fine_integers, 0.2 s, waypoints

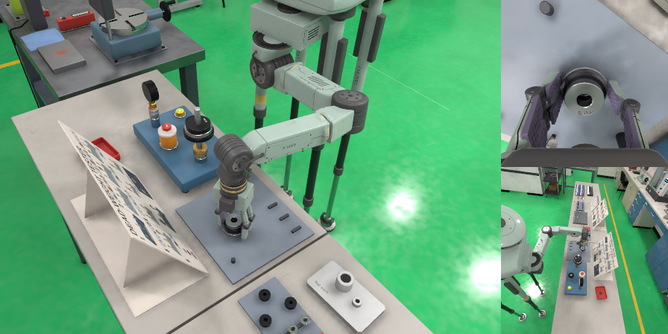R 684 260 25, 0 0 -100, 31 -95 0, 59. Base. Camera 1191 740 908, -55 -46 -70, -66 75 2
68420,26038,2506,-31018,-4972,35,5881,0,0,0

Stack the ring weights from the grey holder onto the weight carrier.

68162,25461,6283,-31183,-3803,-62,4866,-24,-12,1
